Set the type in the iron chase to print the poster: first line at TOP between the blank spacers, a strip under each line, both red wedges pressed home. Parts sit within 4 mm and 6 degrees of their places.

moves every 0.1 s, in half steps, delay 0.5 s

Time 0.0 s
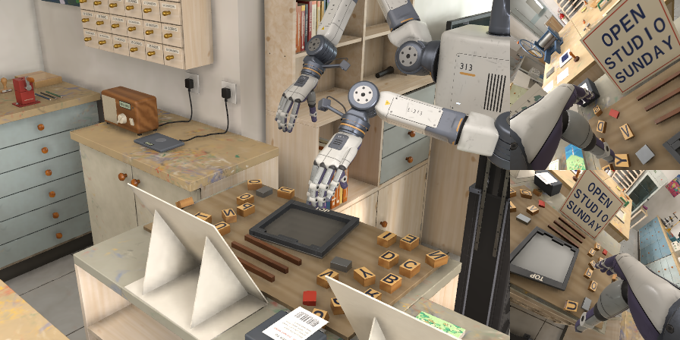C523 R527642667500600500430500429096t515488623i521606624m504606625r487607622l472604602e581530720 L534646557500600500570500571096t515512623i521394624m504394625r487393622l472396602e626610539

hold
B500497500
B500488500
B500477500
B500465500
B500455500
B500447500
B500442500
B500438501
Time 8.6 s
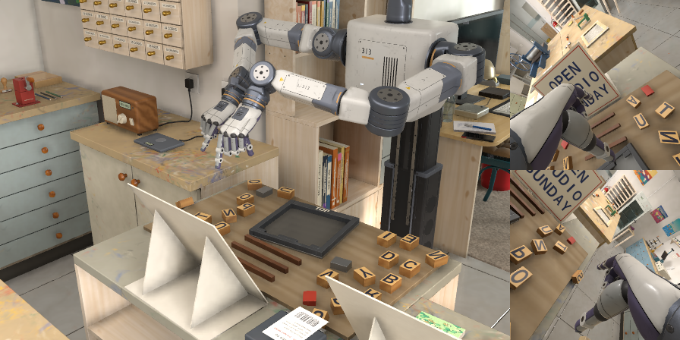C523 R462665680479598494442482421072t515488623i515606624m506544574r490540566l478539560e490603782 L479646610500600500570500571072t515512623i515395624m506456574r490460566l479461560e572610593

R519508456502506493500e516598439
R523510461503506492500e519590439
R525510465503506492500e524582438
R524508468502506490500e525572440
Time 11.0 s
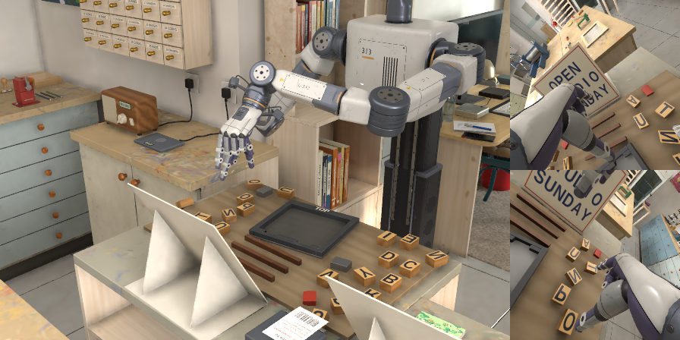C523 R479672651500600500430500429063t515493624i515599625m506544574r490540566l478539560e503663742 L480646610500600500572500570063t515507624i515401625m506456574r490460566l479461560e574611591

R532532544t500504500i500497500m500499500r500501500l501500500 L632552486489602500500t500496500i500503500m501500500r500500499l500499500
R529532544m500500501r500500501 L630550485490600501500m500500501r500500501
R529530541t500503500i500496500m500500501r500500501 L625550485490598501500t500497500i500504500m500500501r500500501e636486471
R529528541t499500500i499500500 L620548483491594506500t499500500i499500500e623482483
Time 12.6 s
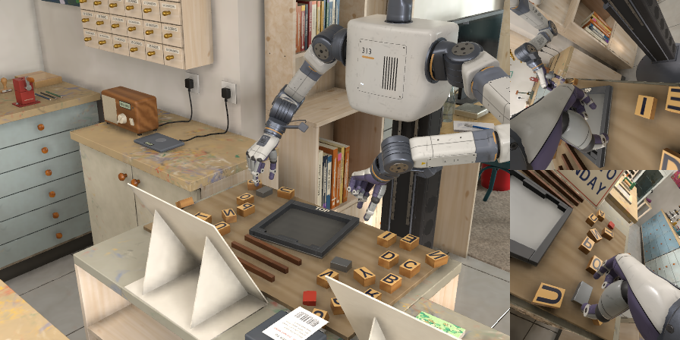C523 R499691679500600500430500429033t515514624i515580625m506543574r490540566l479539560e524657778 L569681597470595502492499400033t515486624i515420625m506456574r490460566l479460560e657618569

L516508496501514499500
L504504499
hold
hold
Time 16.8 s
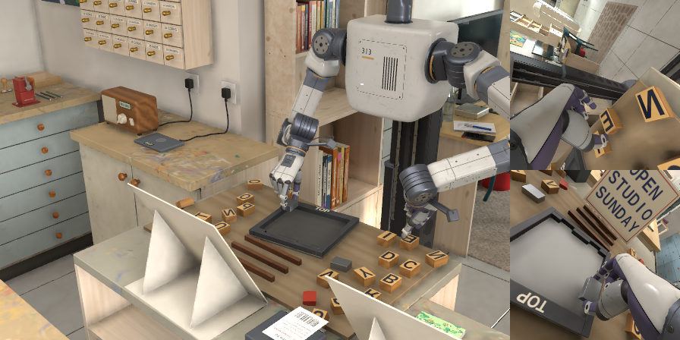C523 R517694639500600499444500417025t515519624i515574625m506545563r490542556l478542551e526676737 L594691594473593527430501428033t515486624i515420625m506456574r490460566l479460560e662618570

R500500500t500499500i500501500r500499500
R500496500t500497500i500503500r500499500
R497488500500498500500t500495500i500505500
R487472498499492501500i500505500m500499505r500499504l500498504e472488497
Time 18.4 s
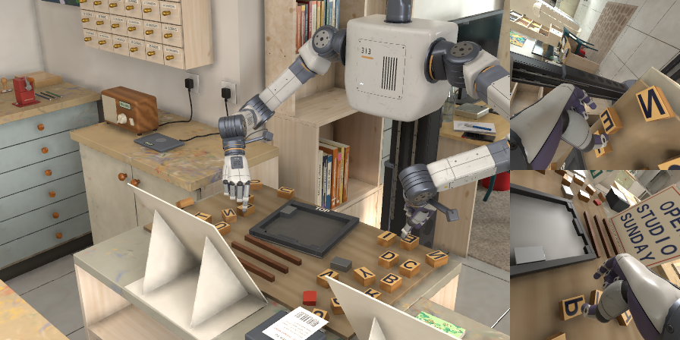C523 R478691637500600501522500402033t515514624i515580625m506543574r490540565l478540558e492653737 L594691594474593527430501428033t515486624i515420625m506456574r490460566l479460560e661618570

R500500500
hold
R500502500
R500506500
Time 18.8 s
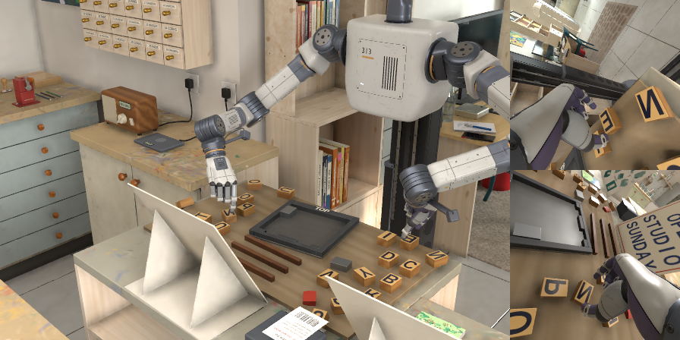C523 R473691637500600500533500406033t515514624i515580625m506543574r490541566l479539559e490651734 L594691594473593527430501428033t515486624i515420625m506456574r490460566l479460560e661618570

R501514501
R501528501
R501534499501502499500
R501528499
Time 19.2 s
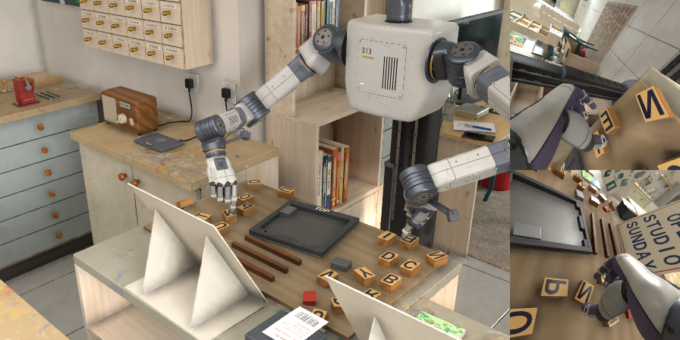C523 R473691637500600500533500406033t515514624i515580625m506543574r490541566l479539560e490652734 L594691594473593527430501428033t515486624i515420625m506456574r490460566l479460560e661618570

R500516500t500505500i500495500
R500506500
R500502500i500495500
Rt500504500i500495500
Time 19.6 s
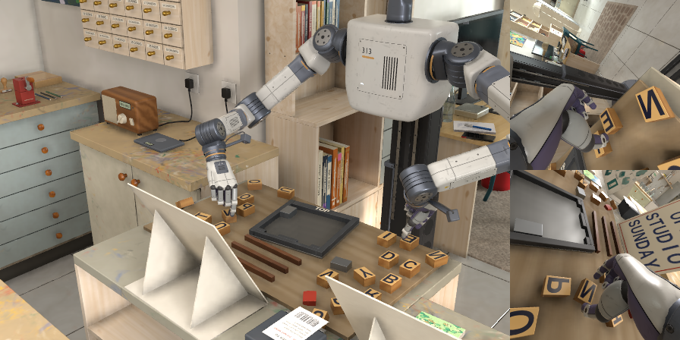C523 R473696637500600500533500405033t515514624i515580625m506543574r490541566l479539560e492653734 L594691594473593527430501428033t515486624i515420625m506456574r490460566l479460560e661618570

Rt500503500i500496500
R500498500t500510498i501490498m500500498r500500498l500501498
R500488500t501516497i502484497m500500497r500500497l501500497
R500464500t501517497i502484497m500500497l501501497
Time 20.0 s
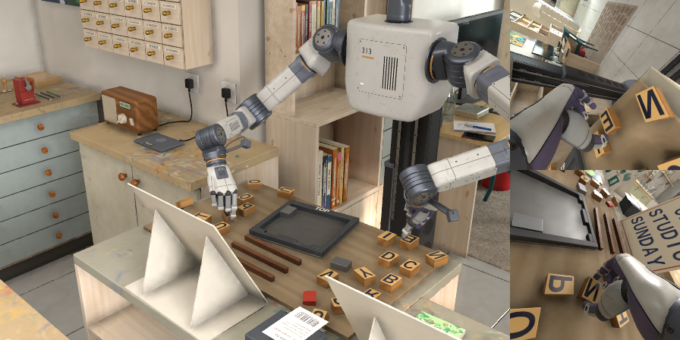C523 R473698637500600500532500405027t515518624i515575625m506543574r490541566l479539560e492654734 L594691594473593527430501428033t515486624i515420625m506456574r490460566l479460560e661618570

R508446500499504501500t501518496i502482496m500500497r500500497l501501497
R531448500499516501500m500500497r500500497
R564466502500532500500m500500497l500500498
R605486504501552499500m500500497r500500497l500500498
R639496505501568499500e559554526
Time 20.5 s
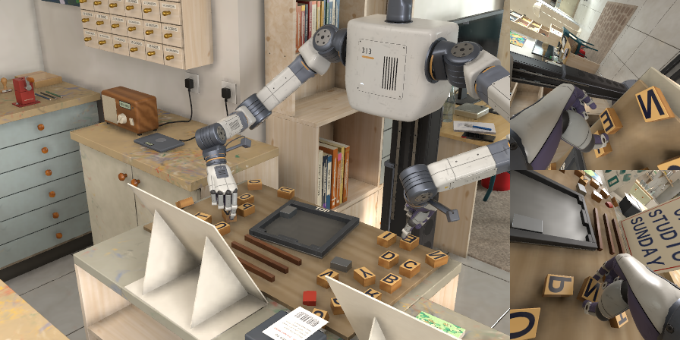C523 R473695637500600501532500405024t515519624i515574625m506543572r490540563l479539557e491653734 L594691594473593527430501428033t515486624i515420625m506456574r490460566l479460560e661618570

R657500504500576500500m500500497r500501497l500501498e585576504
R656498502499578501500
R643500501499576501500m500500497l500501498
R619502502499564499500m500501498r499501499
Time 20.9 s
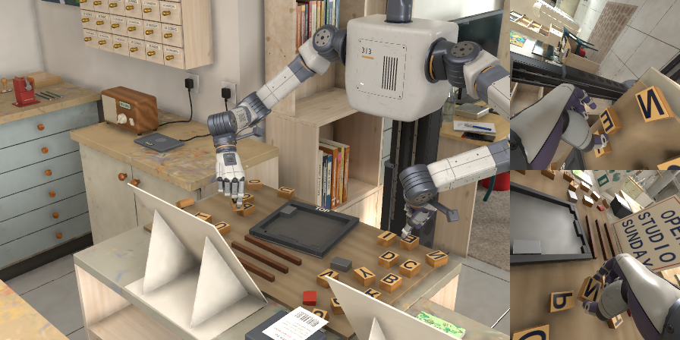C523 R484688637500600501512501401024t515520624i515574625m506543568r490540560l479540554e494654739 L594691594474593527430501428033t515486624i515420625m506456574r490460566l479460560e661618570

R579504501500544500500
R540504501500522500500
R513504502m500501499r500501499
R501502501
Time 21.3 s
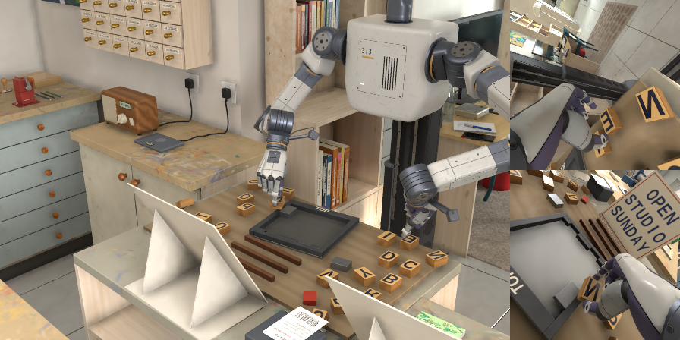C523 R515688638500600500461500408024t515520624i515574625m506543565r490541557l479541552e513670737 L594691594473593527430501428033t515486624i515420625m506456574r490460566l479460560e662618570

hold
hold
R500506500 L500506500499500501500
R500512500500502500500 L497514503
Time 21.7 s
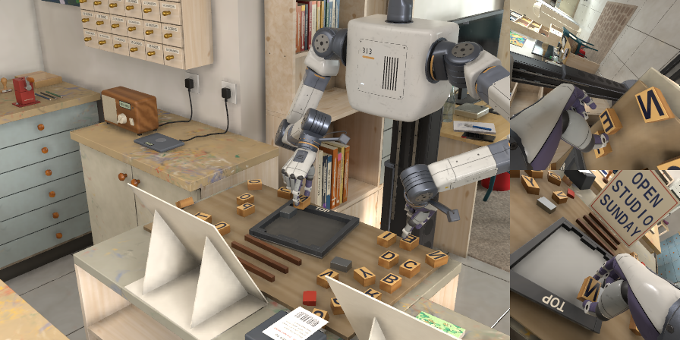C523 R526689638500600499443500418025t515520624i515574625m506545563r490542557l478541551e524675733 L594691594473593527430501428033t515486624i515420625m506456574r490460566l479460560e661618570

R500520500 L497526506
R501526501 L499534504
R500528503 L500528500
R497528503 L500518500t500495500i500505500
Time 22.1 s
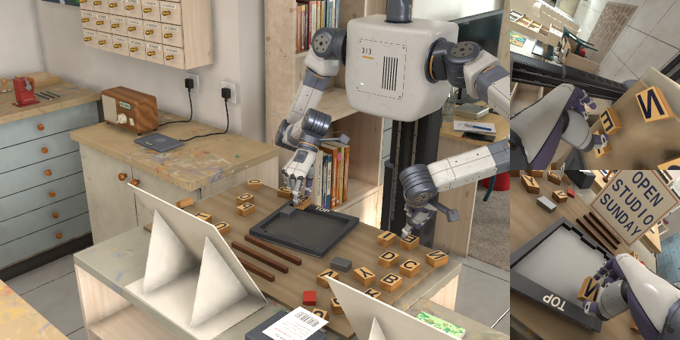C523 R526689638500600499444500417025t515520624i515574625m506545563r490543556l478541551e524675733 L594692594473593526430500428033t515486624i515420625m506456574r490460566l479460560e662618570

R494518503 L500508500
Rt501513498i501487498 Lt500495500i500505500
R497502503t500505499i500495499 L500502500t500496500i500505500
Rt500499500i500501500 Lt500498500i500503500
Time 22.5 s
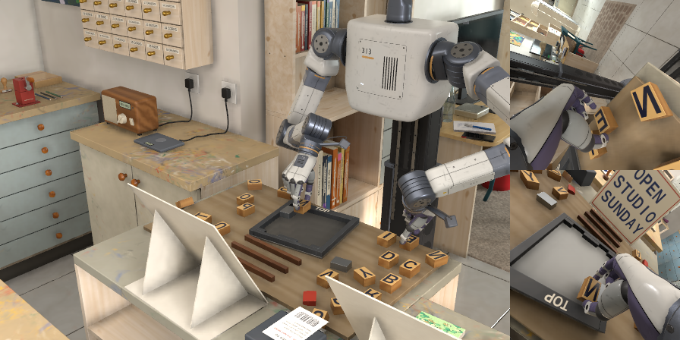C523 R526694638500600500443500418025t515520624i515574625m506545563r490543556l478541551e525676735 L594697594473593526430500429033t515486624i515420625m506456574r490460566l479460560e660620571

R500498500t499497500i500503500 L500498500t501491499i501509499m500500498r500500498l500500498
R499492501t500495500i501504500 L500490500t501485497i502515497m500500497r500500497
R489480503499502501500t500496500 L497468503t501483496i502517496m500500497r500500497l501500497
R470472504499504501500i500502500m500499503r500499502l500499501 L490450507500498500500t501481496i502519496m500500497r500500497
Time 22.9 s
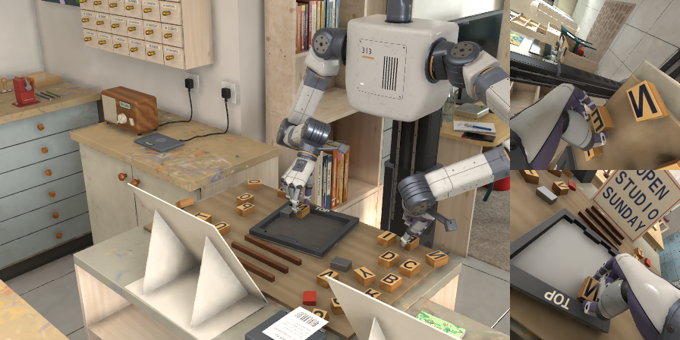C523 R525696639500600499443500418025t515519624i515575625m506545563r490543556l478541551e525676737 L594698594473593526430500428027t515482625i515425625m506456574r490460566l479460560e660621571

R431478512500508500500m500499506r500497503l501497503 L461450524500496500500i502518496m500500497r500500497l501500498
R391490520503514500500r500498506l500498505 L433462543500494500500m500500497r500500497l500500498e451504487
R361498526503518500500m500500506r500499504l500499503 L399480565500492500500m500500497r500500497l500500498e418518485
R351500528500518500500m500500506r500500503l500500502 L376492579500490500500e393532490
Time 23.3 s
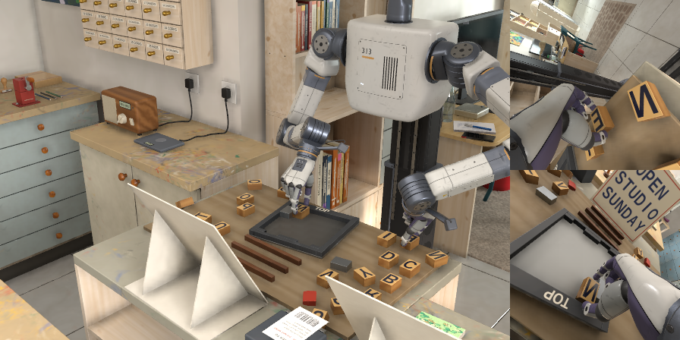C523 R524694639500600499442500418032t515515624i515579625m506545563r490543556l478541551e524675736 L594696595473593526430500428025t515481624i515426625m506456572r490460564l479460558e660620571

R372500524500516500500r500500502l501500502 L366500586500490500500m500500497r500499497l500499498e376540498
R406502518500512500500r500500502 L367500587500490500500e373538507
R449500511m500500501r500500502l501500502 L367500587500490500500m500500497r500499498l500499498e370536518
R480500503r500500502l500500502 L372500583501488501500e372528527
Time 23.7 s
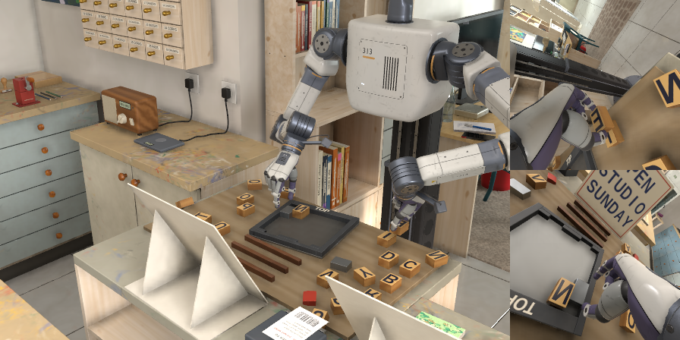C523 R506691643500600500436500423032t515514624i515579625m506544569r490540561l478539555e517672739 L582688602472593525433499426024t515481624i515426625m506456568r490460560l479460555e652620568

Rr500500502 L380504578500490503500m500499498r499499499l500499498
R500500500 L399506565500492503500
Rr500500501l500500501 L433506543
L469506519500496500500r500499499
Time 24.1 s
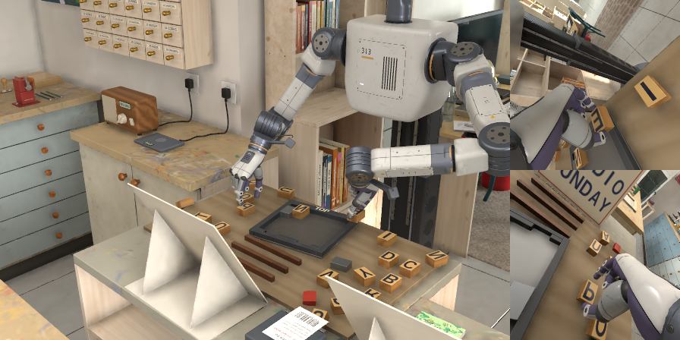C523 R485691647501600500429501429032t515514624i515579625m506544574r490540564l479539557e510668743 L555688620471593523438500421024t515481624i515426625m506456565r490459558l478459553e626628570

L491504506
hold
L501500499500500503500
hold
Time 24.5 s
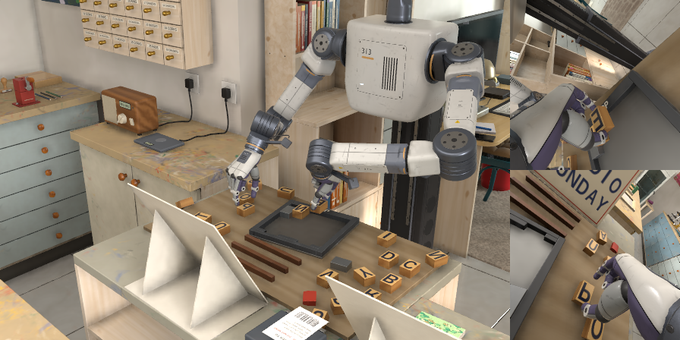C523 R485691647500600500429500429032t515514624i515579625m506544574r490540566l478539559e510667743 L534689633470593521442500418025t515481624i515426625m506455563r490458557l478458551e606632576

hold
R499506501 L497502500
R499514501 L496506499501500499500
R499526501500502500500 L496516499
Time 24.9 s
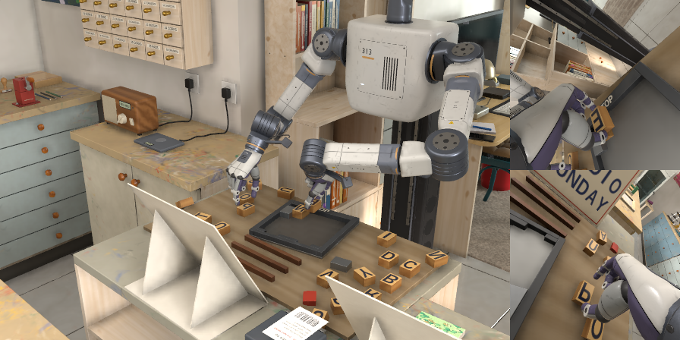C523 R485691646500600500429500429032t515514624i515579625m506544574r490540566l478539560e510667743 L533689634469593521443500418025t515481624i515426625m506455563r490458556l478458551e605633577

R499534501 L497524500501500499500
R500530500 L499528501
R500518500t500505500i500495500 L497526503
R500508500 L496516504
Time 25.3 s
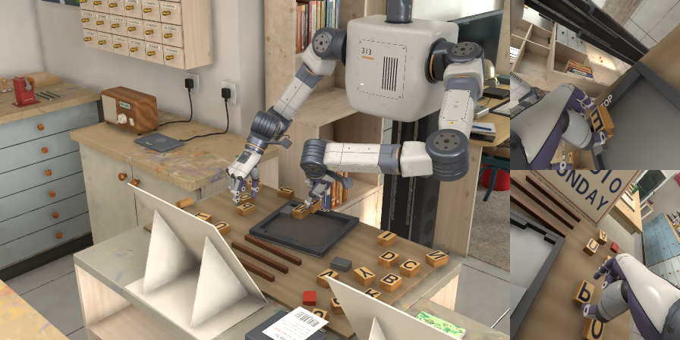C523 R485692647500600500429500429032t515514624i515579625m506544574r490540566l478539560e511668744 L533690634469593521443500418025t515481624i515426625m506455563r490458556l478458551e605633577

Rt500505500i500495500 L494506503t501486498i501514498
R500502500t500499500i500495500 L497502500t500495499i500505499
Rt500504500i501494499 Lt500501500i500499500
R500498500t500512499i501488498m500500497r500500497l501501498 L500498500t500503500i500497500
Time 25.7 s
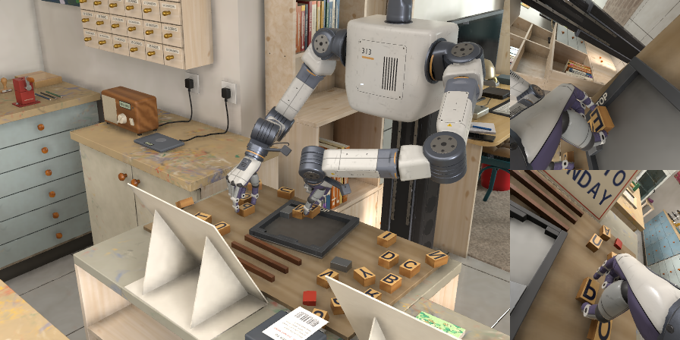C523 R484698647500600500429500430031t515515624i515578625m506544574r490540566l478539560e512668744 L532695634470593522443501418025t515481624i515426625m506455563r490458556l478458551e605636579

R500490500t501519497i502484497 L500490497t500505500i500495500e500490494
R501468499m500500497r500500497l501501497 L503478489499492499500e507482487
R509448497t502519496i502482496m500500497r500500497 L506472472497478494500m500501503r500501502l500501501
R534448489500496500500m500500497r500500497l501500498 L515478435495450489500i501499500m500501506r500503503l501503503
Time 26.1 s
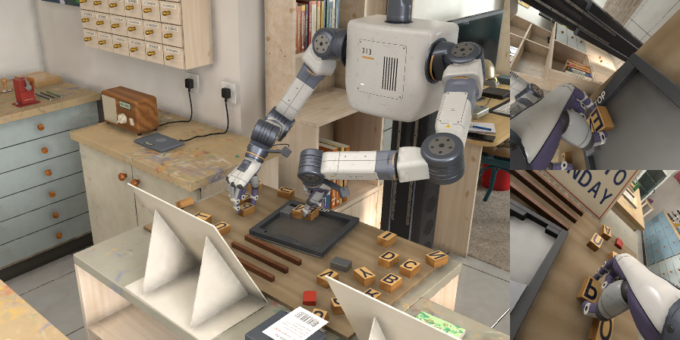C523 R485698647500600500429500430027t515517624i515574626m506544574r490540566l478539560e513669745 L532696634470593522443501418027t515482624i514425625m506455563r490458556l478458551e604636579

R568462478500492500500m500500497r500500497l500500498e503506472 L523490397493422482500m500500507r500501506l500501504
R607480463501490501500e522520459 L529496369495402474500t501500500m500500506r500501504l500501503
R635492455501488501500m500500497r500501497l500500498e540530447 L529498355498394472500m500500505r500500503l500499504
R648500451500486500500e553534440 L528498350503392472500m500500504r500500502l501501504
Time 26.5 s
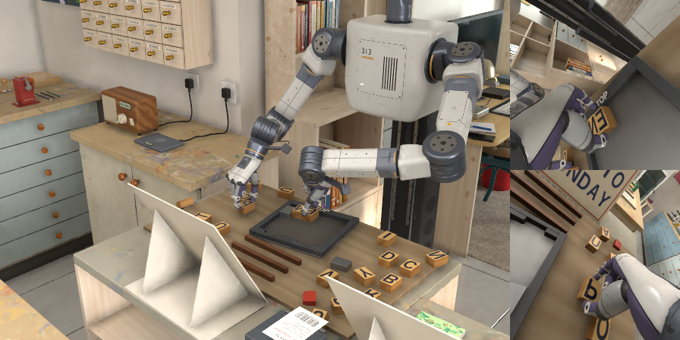C523 R485693647500600500429500430025t515519624i515574625m506544570r490540562l479540557e511668743 L532692632470593519449501414033t515486624i514421625m506456563r490458556l478458551e606633577

R649502453500484500500m500500497r500501498l500501498e559532437 L526500349507390473500r500500502l501501504
R641504455500486500500e559526437 L527502356513394476500r500500502
R624504461501488499500t501518496m500501498r499501498l500501498 L525502367514404480500r500500502
R587506472500492497500 L520502403512430486500r500500502
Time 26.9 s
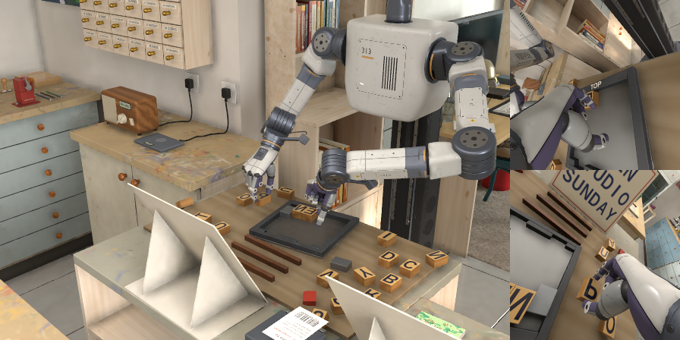C523 R504688640499600500433500425024t515519624i515574625m506544567r490540559l479540554e515671736 L537691607480598499508501400033t515487624i515420625m506456572r490460562l478460556e623628570

R548506484 L511504442509458492500
R518504496499498499500r500502499l500501499 L503504477503480497500
hold
R499502501 L499500501499500499500
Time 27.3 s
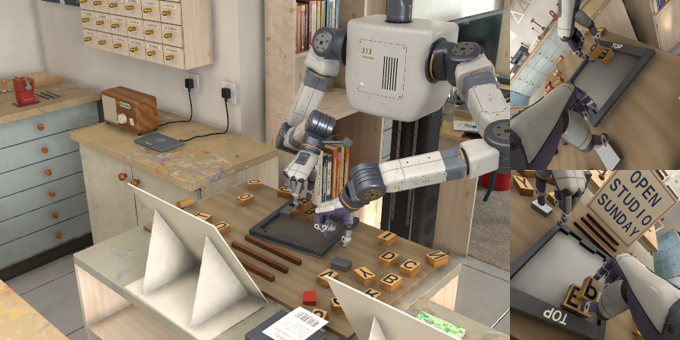C523 R532688631499600500441500419025t515519624i515574625m506544564r490541557l478541552e527677723 L543691578499600499573500431033t515487624i515420625m506456574r490460565l479461559e637624568

hold
L500500500
hold
hold
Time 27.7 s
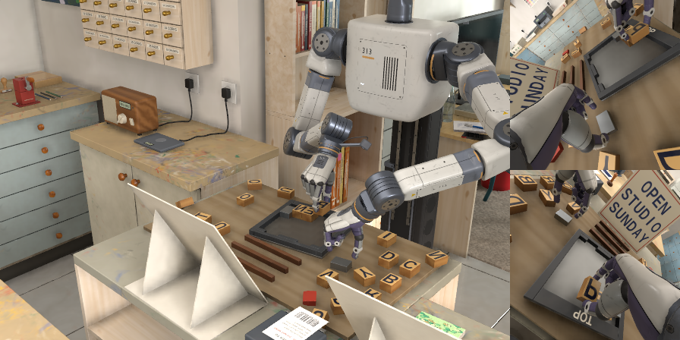C523 R538689629500600500443500418025t515519624i515574625m506545563r490543555l478542551e530678721 L545692570502600503585500447033t515487624i515420625m506456574r490460566l479461560e640623568

R500502503 L500506500
R500506503 L500514500500502500500e497500500
R501516501499498501500 L500528500e493506501
R501524501 L500536500
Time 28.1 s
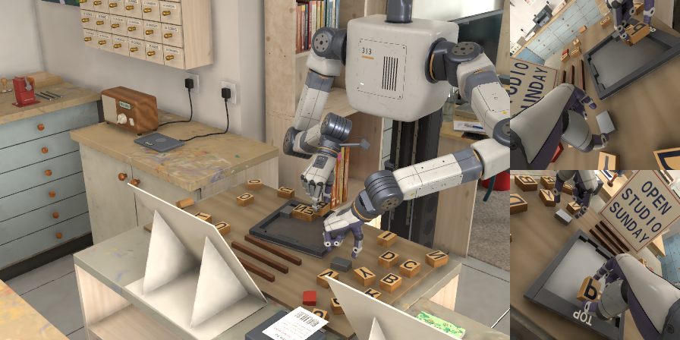C523 R538689629500600500443500418025t515519624i515574625m506545563r490543555l478542551e530678721 L545692570503600503585499447033t515487624i515420625m506456574r490460566l479461560e640623568

R500528503 L501534501
R497524503 L499522501t500495500i500505500
R496516501 L499512501
R494508503t501513497i502486497 Lt500495500i500505500
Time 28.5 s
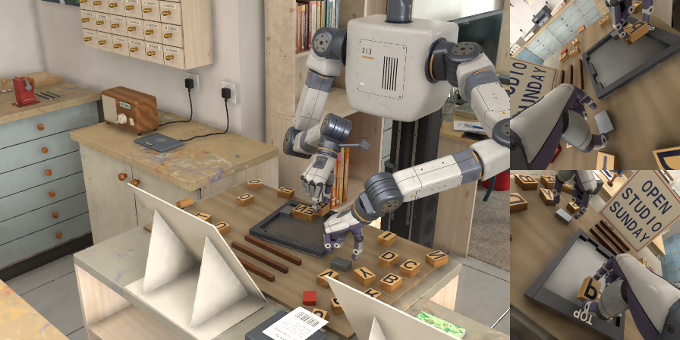C523 R538691629500600499443499418025t515519624i515574625m506545563r490543555l478542551e530678722 L545694570503600503584499446033t515487624i515420625m506456574r490460566l479461560e639624568

Rt500505499i500495499 L501502499499500501500t500496500i500505500
R499502501t500499500i500501500 Lt500498500i500503500
R500498500t500497500i500503500 L500498500t500492499i501509499m500500498r500500498l500499498
R499492501t500495500i500505500 L500490500t501485497i502515497m500500497r500500497l501500497
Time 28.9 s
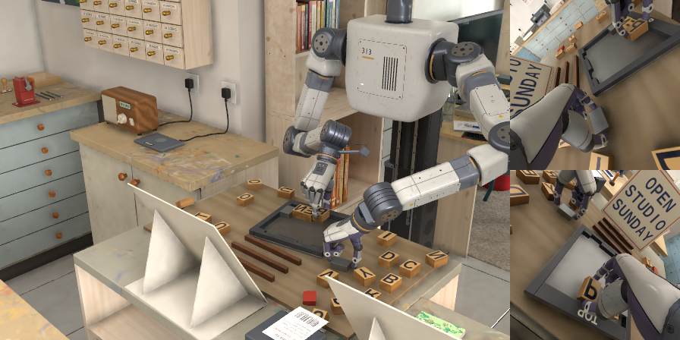C523 R538695630499600499443499418025t515519624i515574625m506545563r490543555l478542551e530678725 L545699570503600503584499446028t515483624i515424625m506456574r490460566l479461560e638626569

R493480510500504500500t499495500i500505500m500499505r500498504l501498503 L499468501t501483496i502517496m500500497l501500497
R483472525500510500500t500497500i500503500m500500506r500499503l500499503 L500448506500496500500t501481496i502518496m500500497r500500497l501500497
R458478557500524500500t500499500m500500506r500498507l501498506e490496538 L501448516500486500500m500500497r500500497
R434488587500536500500m500500506r500499503l500499504e486492572 L504462530500472500500m500500497l500500498
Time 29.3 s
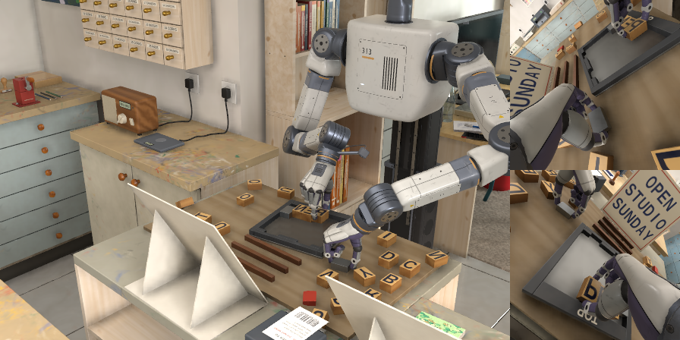C523 R538696630499600499443499418028t516518624i515576625m506545563r490543555l478542551e530678725 L545699570502600503584499446026t515482625i515426626m506456573r490460565l479461559e638626569

R418496608500544500500m500499505r500497504e489486595 L505480545500458500500m500500497r500500497l500500498
R414500615500546500500r500499503l500500502 L505492557500448500500
R415500611501544501500r500500504 L506498564500444500500m500500497r500499497l500499498e534512509
R416500606501544501500m500500501r500500502l501500502 L505500568499440501500e532544519
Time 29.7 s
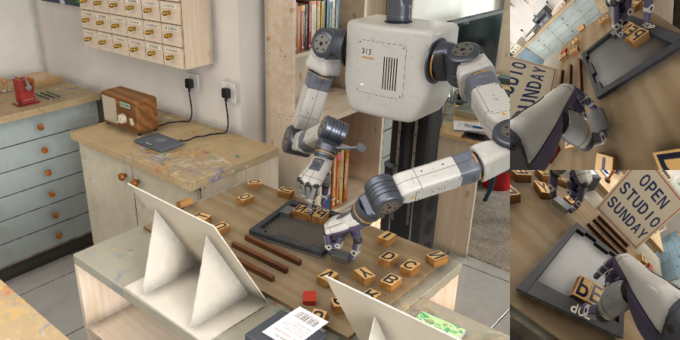C523 R534691635500600499437499422034t515513624i515580625m506545569r490542559l478540554e529678728 L545692571502600502586499449025t515481624i516427625m506456569r490460561l479461555e641623567

R418500605503544500500r500501502 L506500567499438501500m500500497l500499498e522562526
R412500613501546499500 L505500571499432501500e505568528
R412500616500546500500l500499501 L505500576499426501500m500499498r500499499l500499499
R419500606501542501500 L505498579497422500500
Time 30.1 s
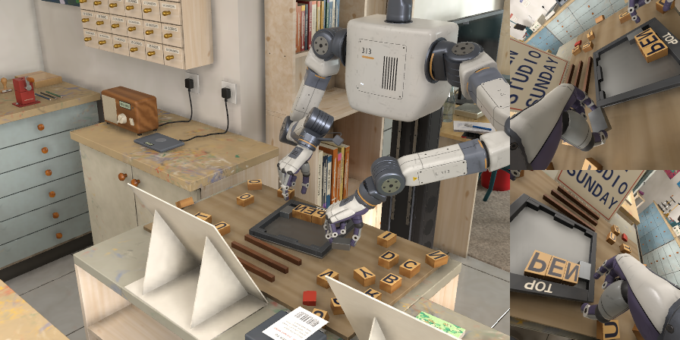C523 R517691657500600499417499445034t515513624i515580625m506544574r490540564l478540558e527674748 L546689582502600503598499479025t515481624i516427625m507456566r490460558l479460553e648620568

R437502581501534501500 L505498576497424500500
R463502548501520501500 L505498574497426500500r499498499l500499500
R484502518501510501500 L506502567499434499500e423576550
R496500504 L505504557499444499500e429562547
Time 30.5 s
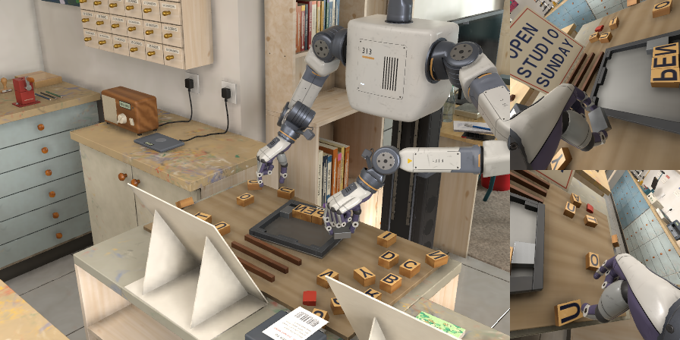C523 R500691679500600499404500473034t515513624i515580625m506544574r490540566l479539559e527667767 L548689596500600502597499525025t515481624i516427625m507456563r490459557l478459551e650634573

L504508544500458497500
L501510527500476497500
L501510513500488497500
L501506504499496499500
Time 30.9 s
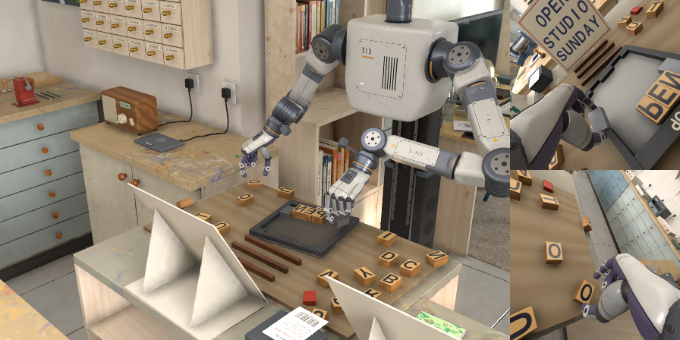C523 R491691691500600500401499489034t515513624i515580625m506544574r490541566l478539560e529662774 L549689611498600501573501568025t515481624i516427625m507455562r490457556l478458551e638650582

hold
hold
hold
R500506500e496496504 L499502499499500501500t502482497
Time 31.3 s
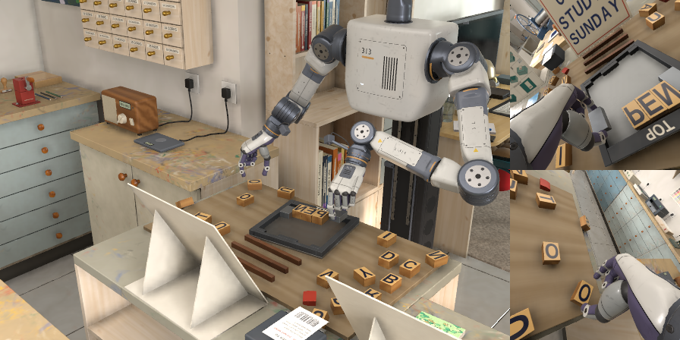C523 R491691691499600500401499490034t515513624i515580625m506544574r490541566l478539560e529663774 L549690617499600501557500582025t515481624i516427625m507455562r490457556l478458551e630657588

R500514500499500499500 L499506499
R500526500 L499516499499500501500
R500534500 L499526499500500503500
R501530499 L500530497
R501520499t500505500i500495500 L503528497499500501500
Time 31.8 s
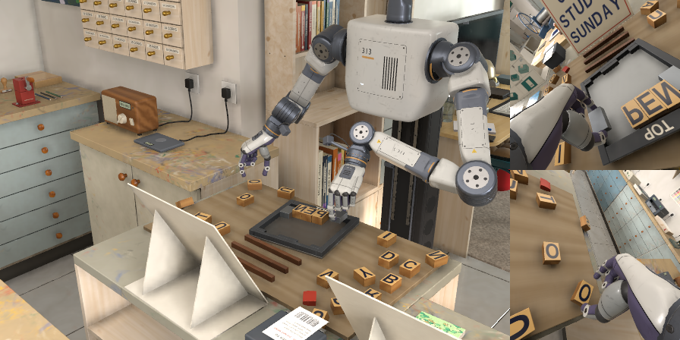C523 R491691691499600500401499490034t515513624i515580625m506544574r490541566l478539560e529662774 L549691618499600500557501582025t515481624i516427625m507455562r490457556l478458551e630657589

L506518497
R500504500i500495500 L504510499t502486497i501513497
R500502500t500504500i500495500 Lt500495499i500505499
Rt500499500i500499500 Lt500501500i500499500
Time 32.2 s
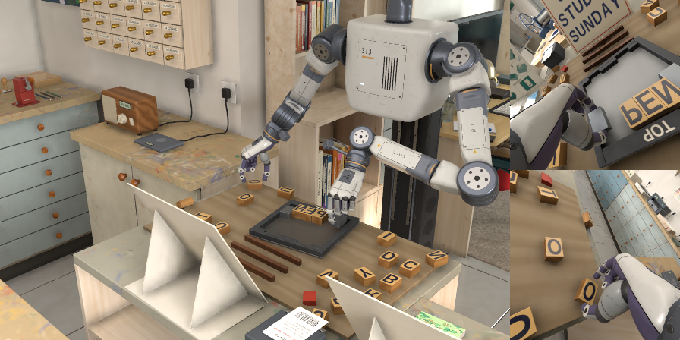C523 R491697691500600500401500490034t515513624i515580625m506544574r490541566l478539560e530662775 L549695617498600500557502582025t516481624i516427625m507455562r490457556l478458551e632658590

R500498500t500506499i501494499m500500499r500500499l501500499 L500494500t499503500i500497500
R501490499501498499500t500512498i501487497m500500497r500500497l501500497 L500486497t500505500i501495500
R506468494500496500500t501517497i502483496 L497470494500502500500t499504500i500495500m500501505r500502504l501502503e493486487
R513448482497492500500m500500497r500500497l501500497 L496458484500506497500t500499500i499500500m500501512r500503510l501503509e492478477
